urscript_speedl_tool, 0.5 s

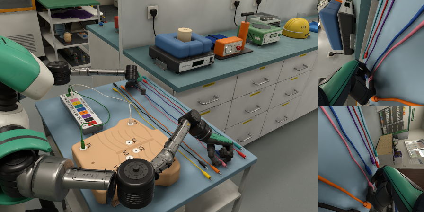R 269 682 689, 27 80 -53, 89 1 46, 0, tips 18 36 106, 18 58 108, 7 43 65, -10 41 58, -21 41 52. L -129 682 1270, -52 74 43, -63 1 -78, 0, tips 17 -36 106, 18 -59 107, 7 -44 65, -10 -41 58, -21 -40 53. Base. Camera 1523, 3 53 84, 100 -5 0

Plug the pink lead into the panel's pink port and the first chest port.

speedl(in_tool([-0.027, -0.027, -0.090, 0.02, 0.30, -0.25]), a=5) # right
rq_move(255) # right
set_thumb([-0.002, -0.014, 0.009]) # right
set_index([-0.002, 0.010, 0.008]) # right
set_middle([0.000, 0.002, -0.003]) # right
set_ring([-0.002, 0.002, -0.001]) # right
set_little([-0.001, 0.003, -0.002]) # right
speedl(in_tool([-0.047, 0.033, -0.074, -0.01, 0.35, 0.24]), a=5) # left
rq_move(255) # left
set_thumb([-0.001, 0.012, 0.008]) # left
set_index([-0.002, -0.011, 0.009]) # left
set_middle([0.000, -0.002, -0.003]) # left
set_ring([0.000, -0.002, -0.004]) # left
set_little([-0.001, -0.002, -0.004]) # left
set_base([0.000, 0.000, 0.000])
